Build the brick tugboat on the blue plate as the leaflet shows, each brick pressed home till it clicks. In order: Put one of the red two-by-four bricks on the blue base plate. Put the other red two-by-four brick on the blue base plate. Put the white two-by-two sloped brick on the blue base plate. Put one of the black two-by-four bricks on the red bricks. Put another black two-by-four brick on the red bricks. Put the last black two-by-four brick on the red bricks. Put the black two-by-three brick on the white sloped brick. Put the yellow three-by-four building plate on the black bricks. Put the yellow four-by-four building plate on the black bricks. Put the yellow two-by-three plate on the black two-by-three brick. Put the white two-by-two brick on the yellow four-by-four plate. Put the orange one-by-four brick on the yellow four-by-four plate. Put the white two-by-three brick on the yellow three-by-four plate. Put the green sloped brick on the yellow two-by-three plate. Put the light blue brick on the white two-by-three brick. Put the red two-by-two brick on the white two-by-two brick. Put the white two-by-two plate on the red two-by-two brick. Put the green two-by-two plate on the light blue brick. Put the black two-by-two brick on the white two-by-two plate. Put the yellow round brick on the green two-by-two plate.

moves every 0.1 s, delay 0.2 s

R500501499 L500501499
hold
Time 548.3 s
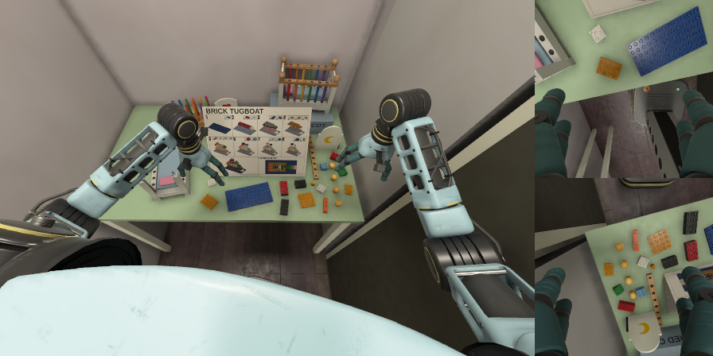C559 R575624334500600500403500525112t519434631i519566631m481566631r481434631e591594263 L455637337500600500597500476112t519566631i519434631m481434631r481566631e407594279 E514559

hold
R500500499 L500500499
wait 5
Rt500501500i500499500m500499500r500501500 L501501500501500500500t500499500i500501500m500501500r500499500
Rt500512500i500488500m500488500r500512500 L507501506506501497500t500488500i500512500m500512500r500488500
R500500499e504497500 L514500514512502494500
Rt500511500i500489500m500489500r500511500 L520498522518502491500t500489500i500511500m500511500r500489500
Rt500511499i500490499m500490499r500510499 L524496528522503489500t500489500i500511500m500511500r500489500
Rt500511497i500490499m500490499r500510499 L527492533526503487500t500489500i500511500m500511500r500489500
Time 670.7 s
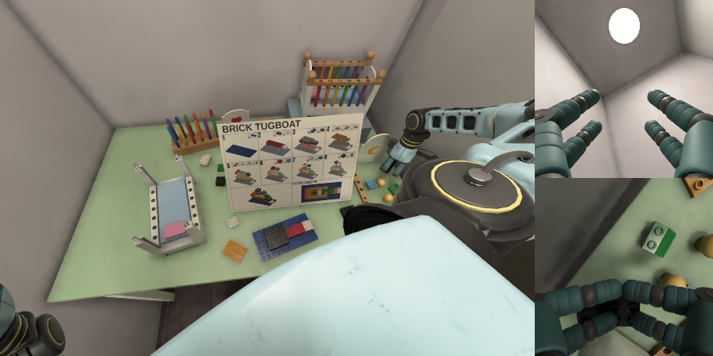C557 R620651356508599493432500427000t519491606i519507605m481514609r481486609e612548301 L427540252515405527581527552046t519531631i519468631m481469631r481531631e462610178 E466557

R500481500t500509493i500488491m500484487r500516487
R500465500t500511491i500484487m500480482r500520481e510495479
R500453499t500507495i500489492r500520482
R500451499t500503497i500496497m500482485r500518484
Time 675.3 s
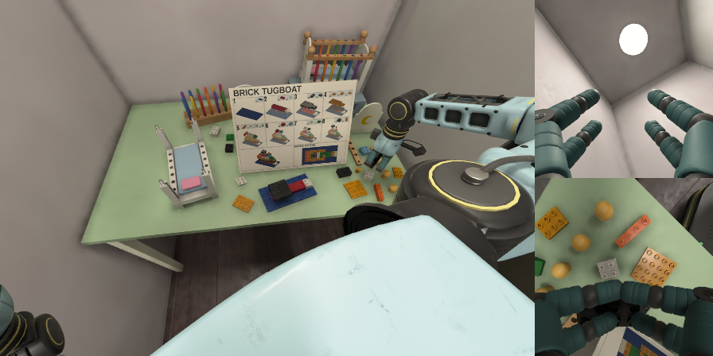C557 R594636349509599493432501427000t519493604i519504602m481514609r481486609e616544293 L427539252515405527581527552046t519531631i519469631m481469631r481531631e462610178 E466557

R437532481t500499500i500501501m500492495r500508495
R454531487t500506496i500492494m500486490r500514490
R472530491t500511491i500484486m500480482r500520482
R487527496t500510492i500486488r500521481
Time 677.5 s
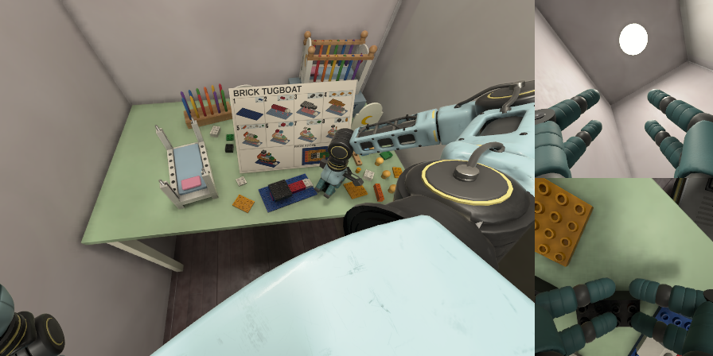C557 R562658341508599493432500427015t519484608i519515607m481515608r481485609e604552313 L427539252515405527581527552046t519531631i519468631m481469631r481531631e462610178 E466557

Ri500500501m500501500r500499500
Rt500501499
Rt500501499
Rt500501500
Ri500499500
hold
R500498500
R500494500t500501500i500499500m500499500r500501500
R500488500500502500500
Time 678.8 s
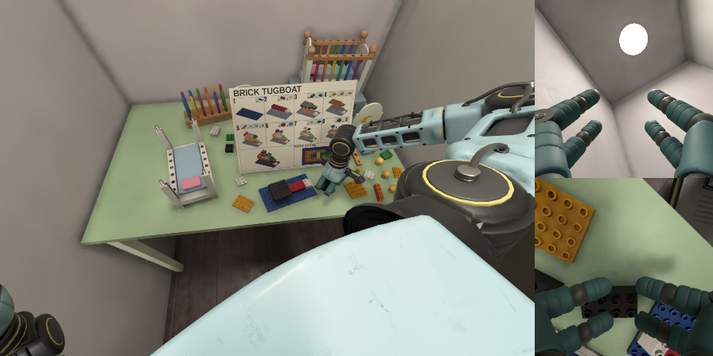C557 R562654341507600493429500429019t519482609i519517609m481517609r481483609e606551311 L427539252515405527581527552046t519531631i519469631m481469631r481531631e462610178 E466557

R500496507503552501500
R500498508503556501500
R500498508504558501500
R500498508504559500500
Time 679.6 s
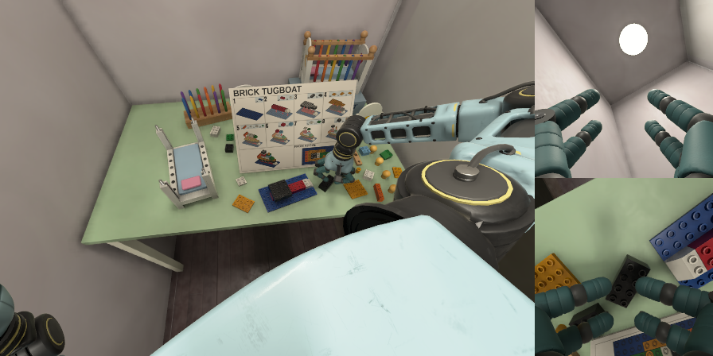C557 R561649346499600498406500535019t519483609i519517609m481517609r481483609e608549308 L427539252515405527581527552046t519531631i519468631m481469631r481531631e462610178 E466557

R500517502501522500500
R500518501501512500500
hold
hold
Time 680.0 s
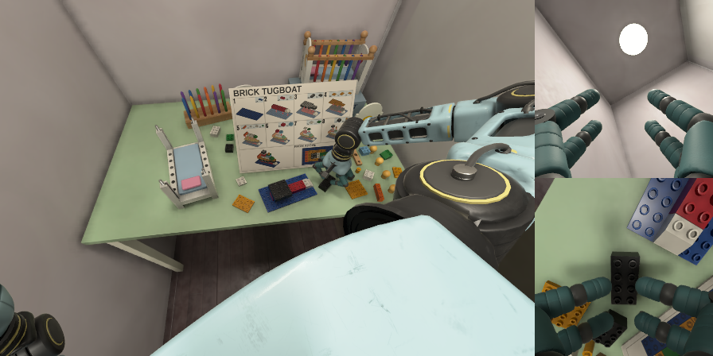C557 R561652347500600500426500567019t519483609i519517609m481517609r481483609e607550309 L427539252515405527581527552046t519531631i519468631m481469631r481531631e462610178 E466557

hold
hold
R500505500500499500500
R500510501
R500512501
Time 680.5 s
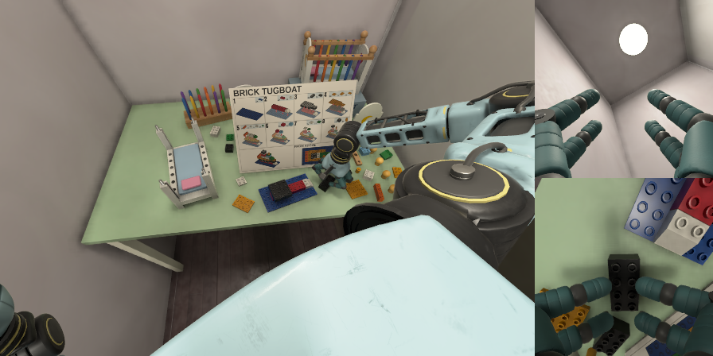C557 R562654348500600500428500569019t519483609i519517609m481517609r481483609e606551310 L427539252515405527581527552046t519531631i519469631m481469631r481531631e462610178 E466557

R500510500
R500507499
R500506499
hold
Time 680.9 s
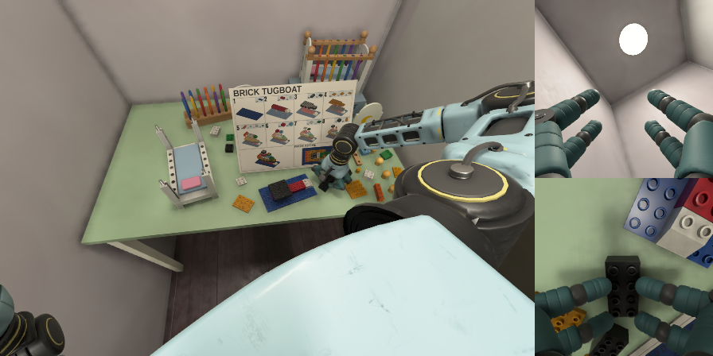C557 R562657348500600500427500569019t519483609i519517609m481517609r481483609e605552312 L427539252515405527581527552046t519531631i519468631m481469631r481531631e462610178 E466557

hold
hold
Rt500505500i500495500m500496500r500505500
Rt500504498i500494497m500495498r500505498
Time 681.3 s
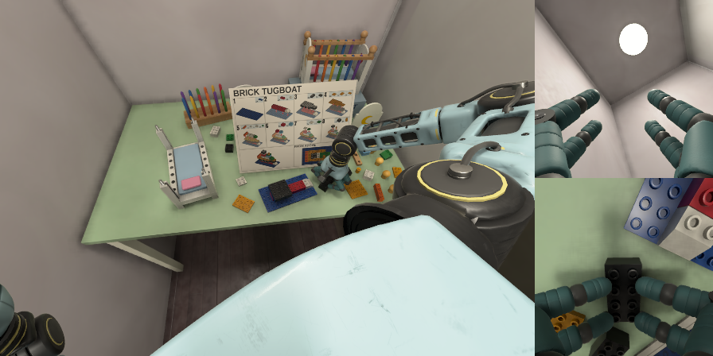C557 R562659348500600500427500569019t519483609i519517609m481517609r481483609e605552312 L427539252515405527581527552046t519531631i519468631m481469631r481531631e462610178 E466557

Rt500505496i500492494m500492495r500508495
Rt500501498i500497497m500496497r500504497
hold
R500498499t500502499i500496498m500495497r500505497
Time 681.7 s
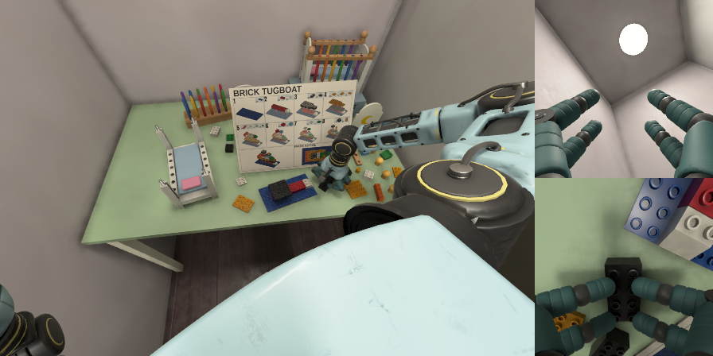C557 R562659348500600500427500569013t519485608i519514608m481515608r481485608e605552312 L427539252515405527581527552046t519531631i519468631m481469631r481531631e462610178 E466557

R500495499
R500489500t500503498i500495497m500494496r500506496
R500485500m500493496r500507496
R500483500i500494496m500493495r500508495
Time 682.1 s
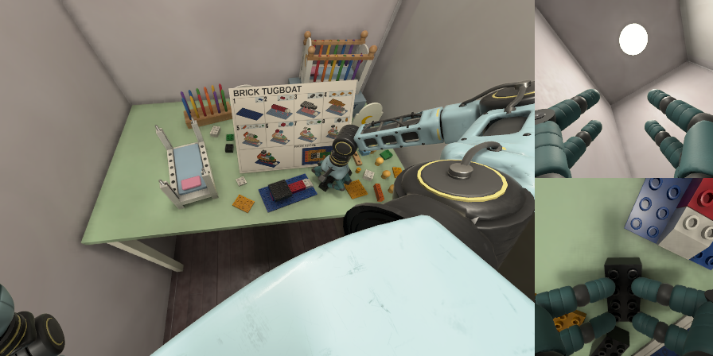C557 R562658348500600500427500569013t519485608i519514608m481515608r481485608e605552312 L427539252515405527581527552046t519531631i519469631m481469631r481531631e462610178 E466557

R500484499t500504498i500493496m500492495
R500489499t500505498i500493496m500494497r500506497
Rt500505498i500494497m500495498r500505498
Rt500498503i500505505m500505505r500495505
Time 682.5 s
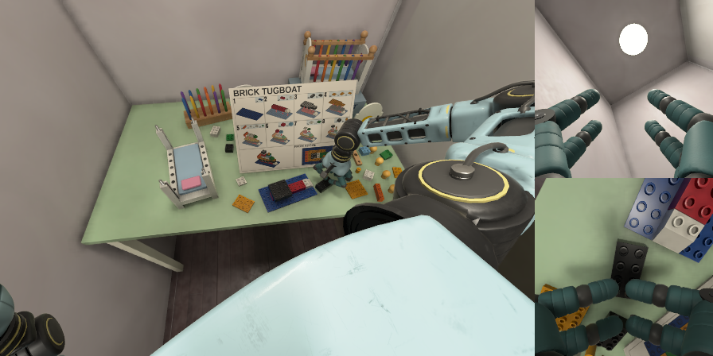C557 R562652348500600500427500569004t519489606i519508605m481509604r481492604e607550309 L427539252515405527581527552046t519531631i519468631m481469631r481531631e462610178 E466557

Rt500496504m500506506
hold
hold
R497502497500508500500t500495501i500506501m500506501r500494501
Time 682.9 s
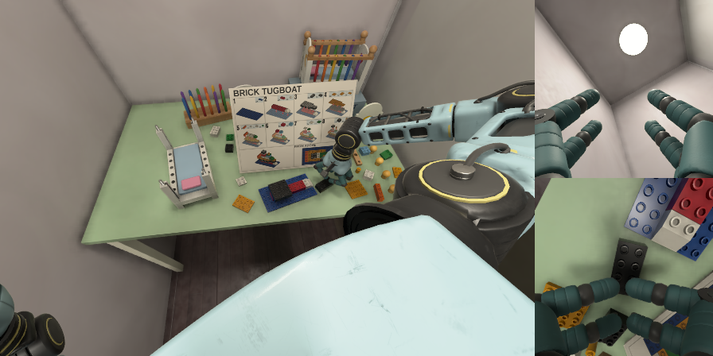C557 R562651348500600500427500569006t519488608i519510608m481511608r481489608e607549309 L427539252515405527581527552046t519531631i519468631m481469631r481531631e462610178 E466557

R494504495500515500500
R492508494500519500500t500496500
R492511495500518500500
R495510496500512500500
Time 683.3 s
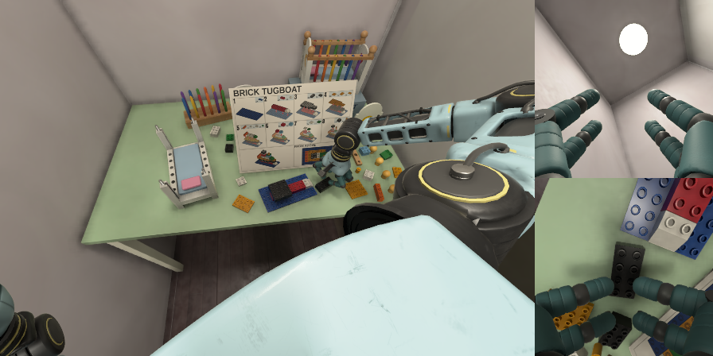C557 R561652347500600500434500575016t519484609i519516609m481516609r481484609e607550309 L427539252515405527581527552046t519531631i519468631m481469631r481531631e462610178 E466557

hold
hold
R500501499500501500500
hold
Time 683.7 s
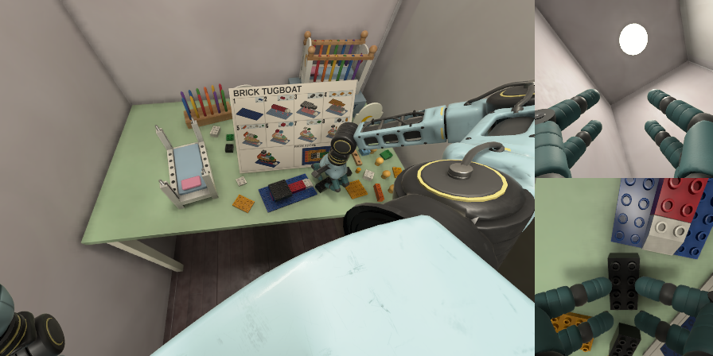C557 R559654346500600500445500583019t519483609i519517609m481517609r481483609e606551311 L427539252515405527581527552046t519531631i519468631m481469631r481531631e462610178 E466557

hold
hold
R499505500
R499510500
R500512500
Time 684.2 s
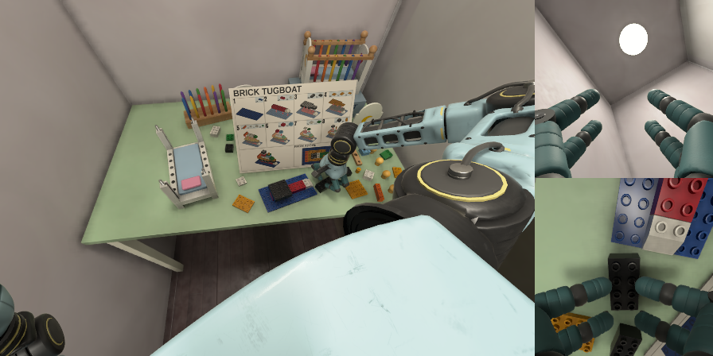C557 R559654346500600500445500584019t519483609i519517609m481517609r481483609e606551311 L427539252515405527581527552046t519531631i519468631m481469631r481531631e462610178 E466557

R500510500
R500507499
R500506499
hold
